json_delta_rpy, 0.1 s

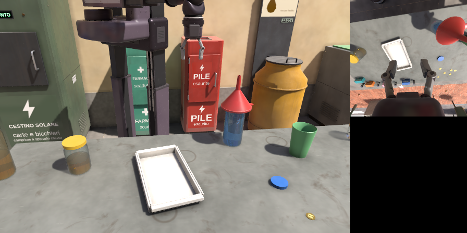R 164 668 352, 0 -1 -100, -65 76 -1, 47. Camera 834 1132 520, -70 -56 -44, -63 78 0

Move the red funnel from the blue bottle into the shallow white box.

{"arm": {"position": {"x": -15.8, "y": 16.6, "z": -0.1}, "rotation": {"roll": 0.0, "pitch": 0.0, "yaw": 2.2}}}
